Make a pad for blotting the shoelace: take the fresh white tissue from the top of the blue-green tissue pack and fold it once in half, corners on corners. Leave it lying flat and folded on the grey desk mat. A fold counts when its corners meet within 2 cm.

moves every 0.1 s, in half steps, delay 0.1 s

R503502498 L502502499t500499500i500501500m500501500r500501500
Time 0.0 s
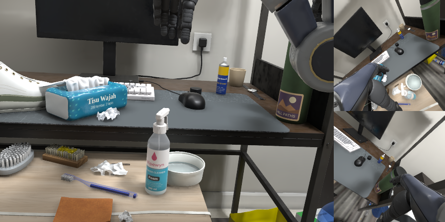C517 R587495435500600500492500600096t515488623i521606624m504606625r487607622l472604602e620498362 L505508404500600500508500400096t515512623i521394624m504394625r487393622l472396602e556510366

L484506515500492500500t500491501i500509501m500509500r500509500l500507504
L456514543500482500500t500488501i500513501m500512500r500512500l500509505
L440518561500476500500t500485501i500514501m500512500r500512500l501509504
L434520567501474502500t500487500i500512500m500512500r500512500l501510504
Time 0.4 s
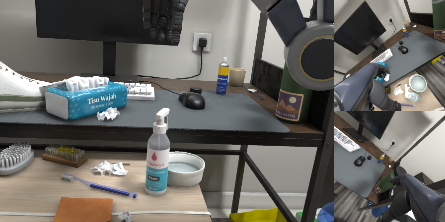C517 R587495435500600500492500600096t515488623i521606624m504606625r487607622l472604602e620498362 L496510412501600499519499402078t515500624i521408626m504405625r488405622l472404607e552510369

L434520567501472502500t500488500i500511500m500512500r500512500l500508502
L436518566501472502500t500487500i500511500m500512500r500512500l500513502
L436518566501472502500t500488500i500512500m500512500r500512500l500513500
L434518567501472502500t500490500i500512500m500512500r500512500l500511500
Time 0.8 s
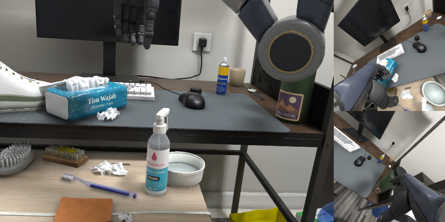C517 R587495435500600500492500600096t515488623i521606624m504606625r487607622l472604602e620498362 L482514427501600500539499408047t515484625i521422626m504421625r488420622l473420610e545508377

L434520567501472502500t500491500i500507500m500512500r500512500l500511500
L433520566502472503500t500493500i500506500m500505500r500505500l500505500
L435518565501472504500t500497500m500504500r500504500l500504500
L436518566499472503500t500501500i500502500m500501500
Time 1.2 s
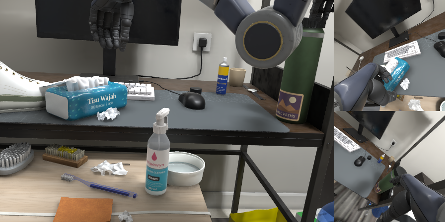C517 R587495435500600500492500600096t515488623i521606624m504606625r487607622l472604602e620498362 L469518440501600500555499416029t515475625i521431626m504430625r488430622l472429609e540506384

L434518567501472502500t500496499i500504499m500503499
L433518566501472502500t500499500i500501500m500501500
L433518566501472502500t500495499i500503499m500501500
L436518566502472503500t500500501i500499500
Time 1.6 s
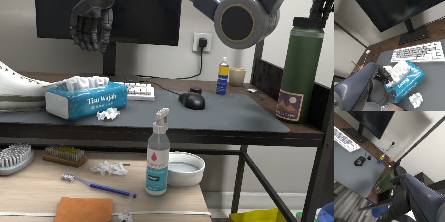C517 R587495435500600500492500600096t515488623i521606624m504606625r487607622l472604602e620498362 L452523456501600499573499431025t515473624i521434625m504433625r488432622l472430609e531497398

L453514548502478503500
L480506520t500501500
hold
hold
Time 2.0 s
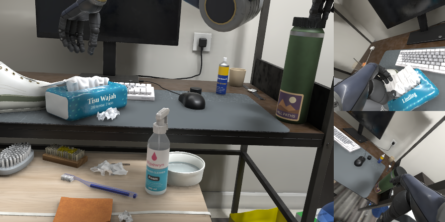C517 R587495435500600500492500600096t515488623i521606624m504606625r487607622l472604602e620498362 L446525463500600500579500438025t515473624i521433625m504433625r488432622l472430609e527493402

hold
hold
hold
L502502496
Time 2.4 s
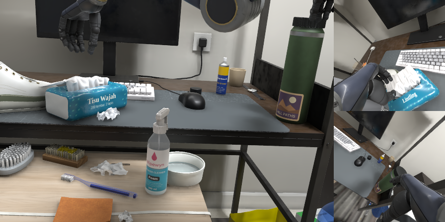C517 R587495435500600500492500600096t515488623i521606624m504606625r487607622l472604602e620498362 L446525463500600500579500438025t515473624i521433625m504433625r488432622l472430609e527493402

hold
hold
hold
L494522509
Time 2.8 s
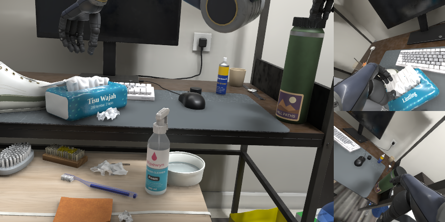C517 R587495435500600500492500600096t515488623i521606624m504606625r487607622l472604602e620498362 L446525463500600500579500438025t515473624i521433625m504433625r488432622l472430609e527493402

L487544516
L483552518
L483550518500498500500
L489540512
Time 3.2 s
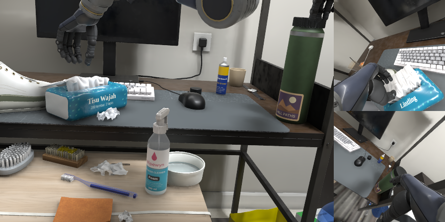C517 R587495435500600500492500600096t515488623i521606624m504606625r487607622l472604602e620498362 L443534466500600500579500439025t515473624i521433625m504433625r488432622l472430609e525492403

L496530505
L498522501
L500520500
L502520499
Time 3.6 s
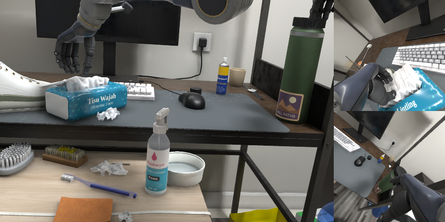C517 R587495435500600500492500600096t515488623i521606624m504606625r487607622l472604602e620498362 L441541468500600500579500439025t515473624i521433625m504433625r488432622l472430609e523490404

L503520498
L502520499
L502518499
L502510499
